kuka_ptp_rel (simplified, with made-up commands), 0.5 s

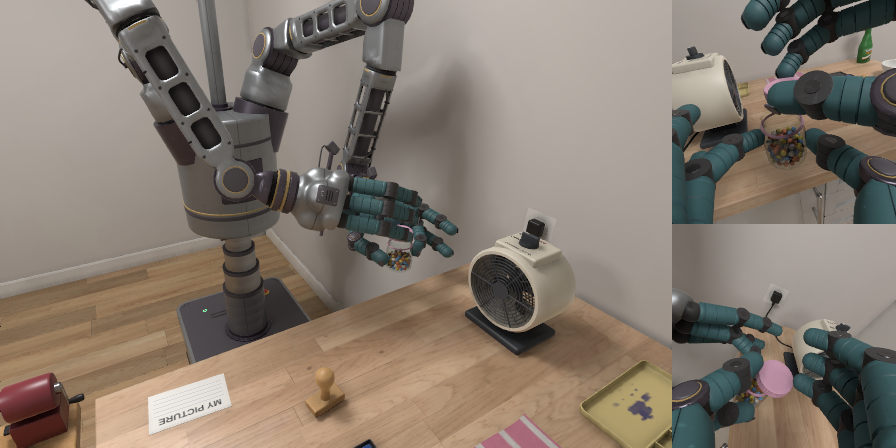R joints 4 60 3 97 91 46 -99, 793 159 204, 32 89 -31, 87 -15 46, 54, tips 0 -44 233, 37 39 235, 0 39 235, -37 25 235. L joints 7 65 -14 123 -24 -85 71, 774 181 106, 95 -22 -23, -25 -96 -14, 51, tips 0 42 231, 37 -125 232, 0 -37 233, -37 -124 232. Torso joints 264. Camera 1380 -327 567, -78 44 -45, 49 87 0

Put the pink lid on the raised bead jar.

R: PTP_REL {A1 -0.03, A2 0.13, A3 0.38, A4 1.02, A5 0.86, A6 -0.33, A7 -1.07}
R: GRIP(52.6)
L: GRIP(36.8)
